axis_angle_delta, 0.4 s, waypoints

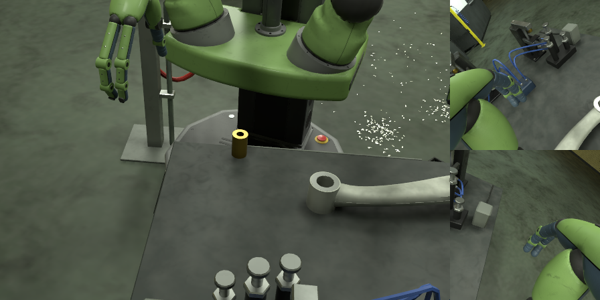R 727 17 261, -1 1 -100, 100 0 -1, 118, tips 15 -28 141, 23 110 144, 6 110 144. L 545 471 268, 0 0 -100, -100 0 0, 118, tips 15 28 141, 23 -110 144, 6 -110 144. Camera 1343 395 673, -73 -28 -62, -38 93 3

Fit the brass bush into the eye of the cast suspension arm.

right position: 0.0 -0.1 -0.1; rotation: 0.54 0.80 0.26 0.3; gripper: 11.0; thumb: -0.4 0.6 0.0; index: 0.0 -0.6 0.0; middle: 0.0 -0.6 0.0
left position: 0.0 -0.1 -0.1
